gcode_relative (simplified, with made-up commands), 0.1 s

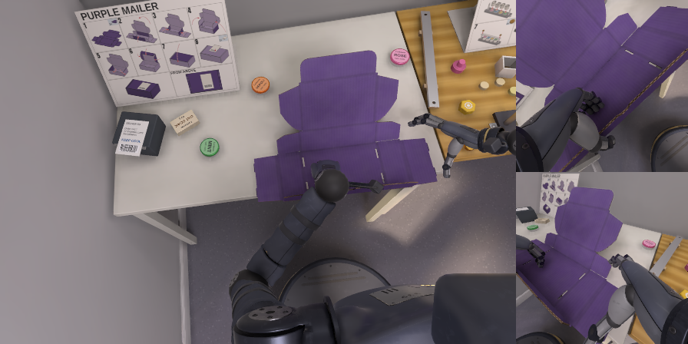R 460 -223 894, -16 55 -82, 96 29 0, 96, tips 15 -36 107, 21 129 107, 4 130 108, -12 131 104, -30 123 85. L 408 43 845, -20 3 -98, -96 20 20, 60, tips 15 -10 124, 21 -85 125, 4 -85 125, -12 -84 122, -27 -84 111. Base. Camera 137 198 1772, 35 4 -94, -11 -99 -8

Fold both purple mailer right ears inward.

T1 G91 G1 X7.9 Y0.2 Z-8.4 A0.7 B0.1 C-0.6 S95.4
T2 G91 G1 X0.0 Y0.0 Z0.0 A0.0 B0.0 C0.0 S69.5
